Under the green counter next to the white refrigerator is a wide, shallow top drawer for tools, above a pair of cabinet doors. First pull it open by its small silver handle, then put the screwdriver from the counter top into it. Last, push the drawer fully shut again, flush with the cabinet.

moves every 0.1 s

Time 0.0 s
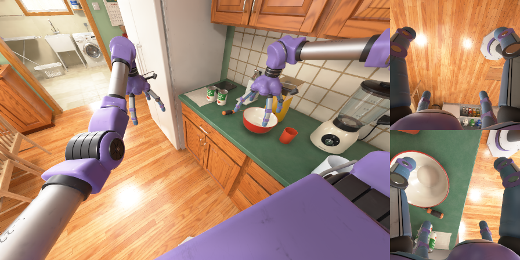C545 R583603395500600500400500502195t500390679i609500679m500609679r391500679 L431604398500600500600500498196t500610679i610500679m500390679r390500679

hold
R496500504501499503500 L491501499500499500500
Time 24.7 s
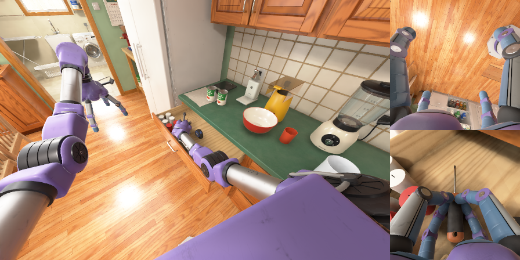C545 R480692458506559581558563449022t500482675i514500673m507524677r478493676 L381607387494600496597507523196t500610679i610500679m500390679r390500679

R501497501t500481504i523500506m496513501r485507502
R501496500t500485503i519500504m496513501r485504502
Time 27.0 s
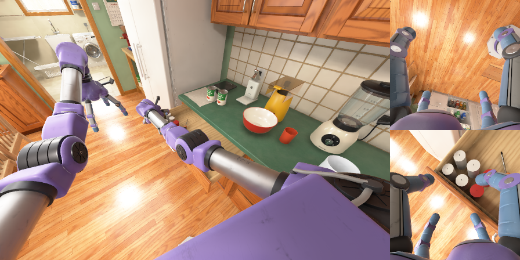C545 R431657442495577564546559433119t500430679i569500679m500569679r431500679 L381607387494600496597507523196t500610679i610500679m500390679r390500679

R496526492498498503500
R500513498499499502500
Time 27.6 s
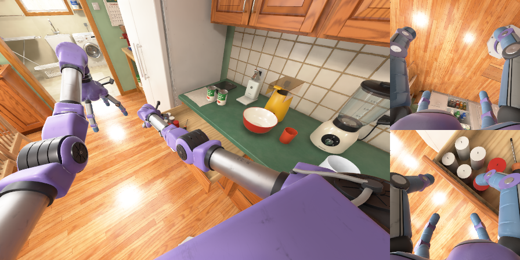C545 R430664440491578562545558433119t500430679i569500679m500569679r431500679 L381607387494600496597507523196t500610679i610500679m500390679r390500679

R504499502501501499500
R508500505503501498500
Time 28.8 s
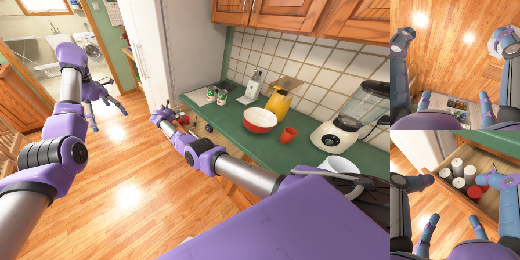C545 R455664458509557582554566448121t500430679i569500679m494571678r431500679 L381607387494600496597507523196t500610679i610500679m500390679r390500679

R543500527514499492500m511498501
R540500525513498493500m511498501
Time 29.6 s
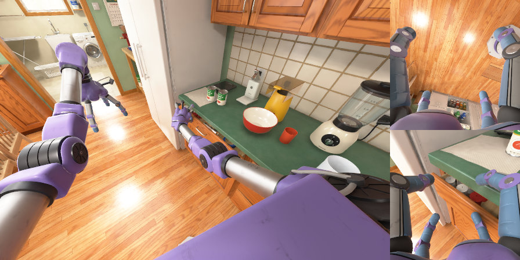C545 R481663474509534594564570468118t500430679i569500679m504568679r431500679 L381607387494600496597507523196t500610679i610500679m500390679r390500679

R515499509504498498500
R511499507503498498500m502502500
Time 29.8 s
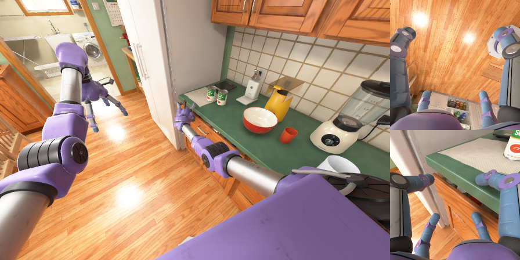C545 R485663477508531595565571471118t500430679i569500679m504568679r431500679 L381607387494600496597507523196t500610679i610500679m500390679r390500679

R509499506m501502500
R509499505502499499500m500502500
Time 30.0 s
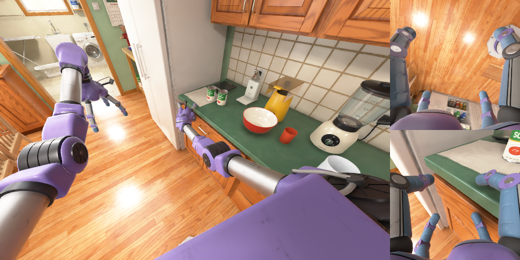C545 R486663477507530595565570472119t500430679i569500679m503569679r431500679 L381607387494600496597507523196t500610679i610500679m500390679r390500679

R507500504
R506500504501498499500m501502500
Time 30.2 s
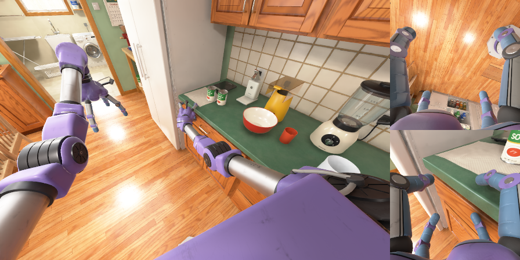C545 R488663478507529595566570473118t500430679i569500679m502568679r431500679 L381607387494600496597507523196t500610679i610500679m500390679r390500679

R505499504m500503500
R505499504501499499500m501504500
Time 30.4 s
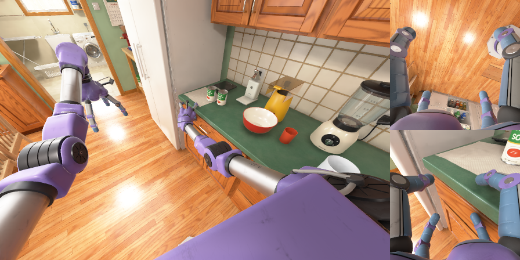C545 R488663479506529595566570474118t500430679i569500679m501568678r431500679 L381607387494600496597507523196t500610679i610500679m500390679r390500679

R504500503m501504500 L500500501
hold
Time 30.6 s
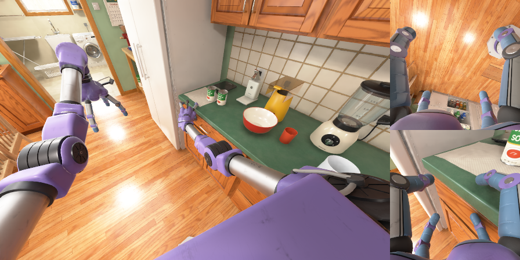C545 R489663479506529595566570474118t500430679i569500679m500568678r431500679 L381607387494600496597507523196t500610679i610500679m500390679r390500679

Rm502504501
Rm502505501
hold
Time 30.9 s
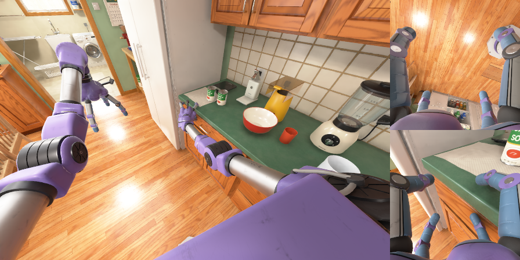C545 R489663479506529595566570474118t500430679i569500679m500568678r431500679 L381607387494600496597507523196t500610679i610500679m500390679r390500679

R498499498m502506501
R490498492m503506501
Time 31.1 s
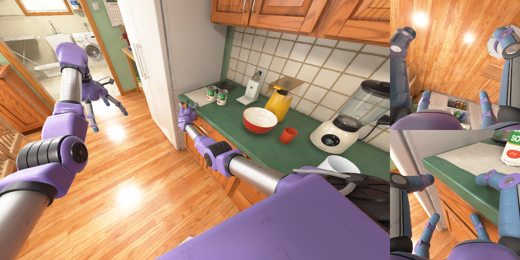C545 R488663479506529596567570474121t500430679i569500679m501571679r431500679 L381607387494600496597507523196t500610679i610500679m500390679r390500679

R480497485m502505501
R472493479m499499500
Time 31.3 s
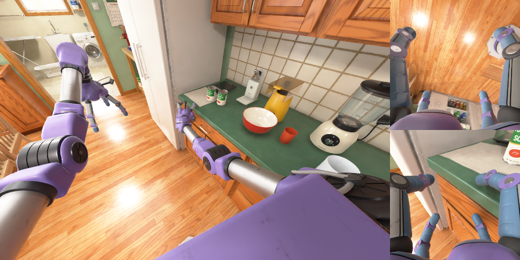C545 R483662475506529596567570475124t500430679i569500679m502574679r431500679 L381607387494600496597507523196t500610679i610500679m500390679r390500679

R469488478m498497499
R470484478
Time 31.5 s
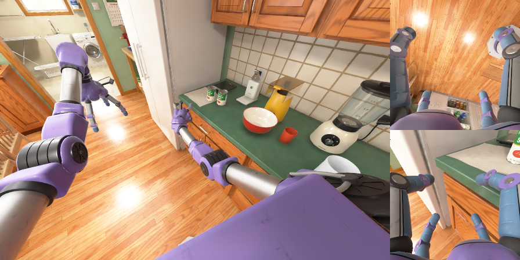C545 R477659470506529596567570475121t500430679i569500679m500571679r431500679 L381607387494600496597507523196t500610679i610500679m500390679r390500679

R474482481m499498500
R479483485
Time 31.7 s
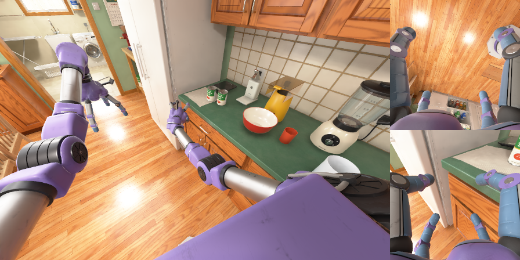C545 R472655467506529596567570475120t500430679i569500679m500570679r431500679 L381607387494600496597507523196t500610679i610500679m500390679r390500679

R487487490
hold
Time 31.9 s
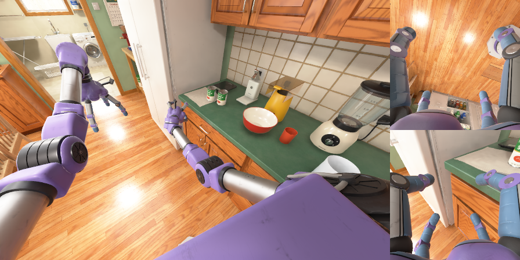C545 R469653465506529596567570475120t500430679i569500679m500570679r431500679 L381607387494600496597507523196t500610679i610500679m500390679r390500679

R498498499
hold
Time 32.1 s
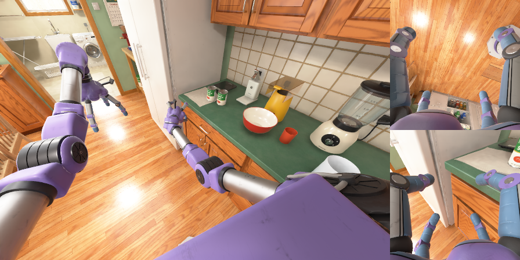C545 R469653465506529596567570475120t500430679i569500679m500570679r431500679 L381607387494600496597507523196t500610679i610500679m500390679r390500679

hold
hold
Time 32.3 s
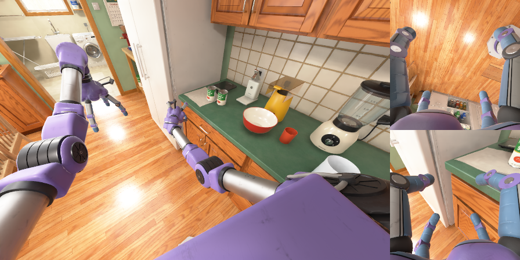C545 R469653465506529596567570475120t500430679i569500679m500570679r431500679 L381607387494600496597507523196t500610679i610500679m500390679r390500679

hold
hold
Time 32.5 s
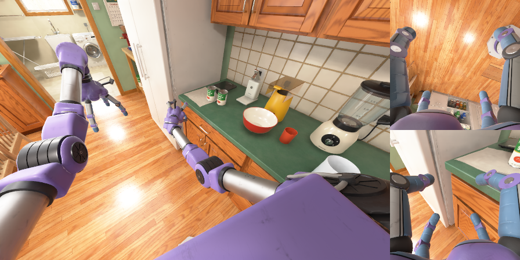C545 R469653465506528596567570475120t500430679i569500679m500570679r431500679 L381607387494600496597507523196t500610679i610500679m500390679r390500679

hold
hold
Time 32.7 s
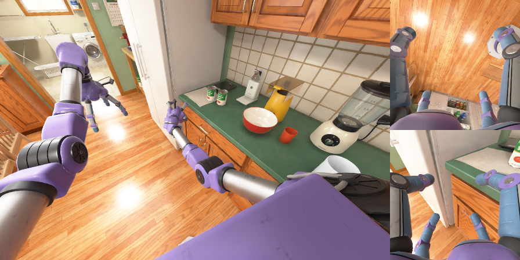C545 R469653465506528596567570475120t500430679i569500679m500570679r431500679 L381607387494600496597507523196t500610679i610500679m500390679r390500679

hold
hold
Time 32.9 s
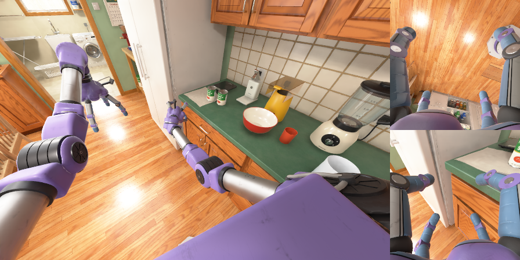C545 R469653465506528596567570475120t500430679i569500679m500570679r431500679 L381607387494600496597507523196t500610679i610500679m500390679r390500679

done
